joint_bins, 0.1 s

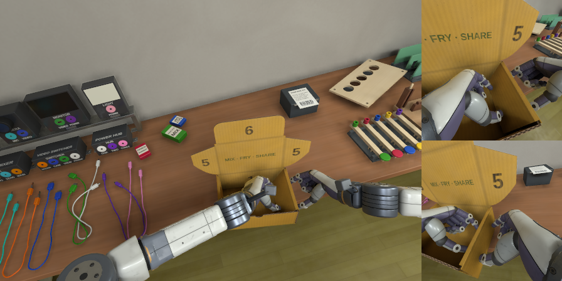R joints 67 40 -86 116 28 -45 112, 532 26 47, 3 72 -69, 100 -3 1, 46, tips 15 6 125, 15 91 127, 6 44 73, -10 40 65, -21 39 59. L joints 84 54 -102 116 47 -32 96, 535 87 37, -4 -62 -79, -100 3 2, 34, tips 15 -13 124, 15 -80 126, 6 -43 74, -10 -41 66, -22 -39 59. Torso joints 590. Base. Camera 161 218 736, 68 5 -73, -8 -99 -14

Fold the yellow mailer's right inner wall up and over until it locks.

128 128 128 128 128 128 128 85 128 135 128 128 121 128 128 128 127 128 128 127 128 128 127 126 124 130 127 125 126 131 89 128 128 128 128 128 128 128 128 128 128 128 128 128 128 128 128 128 128 128
